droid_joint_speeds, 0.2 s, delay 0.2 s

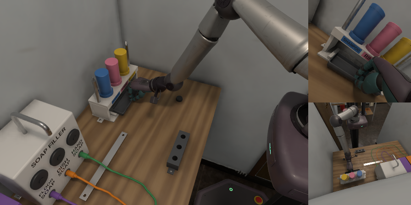R joints 35 79 17 84 -28 -35 -8, 666 -153 29, 37 0 -93, 93 0 37, 0, tips 15 40 124, 24 52 126, 6 53 125, -10 42 56, -22 41 51. Torso joints 820. Base. Camera 309 440 735, 27 -63 -73, -92 -39 0

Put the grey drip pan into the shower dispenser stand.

[-0.01, -0.02, 0.00, 0.01, 0.01, 0.01, 0.00, 0.97, -0.002, -0.043, 0.010, 0.006, 0.030, 0.006, 0.002, 0.031, 0.008, 0.000, 0.000, 0.000, 0.000, 0.000, 0.000, 0.000, 0.000, 0.000, 0.00]
